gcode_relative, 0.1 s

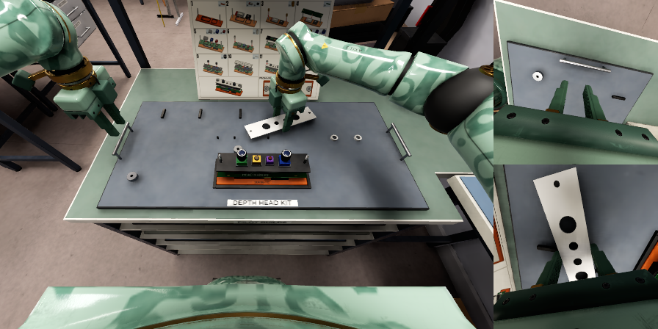R 587 -104 35, 1 0 -100, -93 -38 -1, 51. L 498 320 108, -1 1 -100, 100 -2 -1, 29. Base. Head 0 58. Camera 172 0 452, 53 0 -85, 0 -100 0

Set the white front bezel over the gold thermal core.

T1 G91 G1 X-0.9 Y-0.1 Z6.7 A0.0 B0.2 C-0.2 S41.3
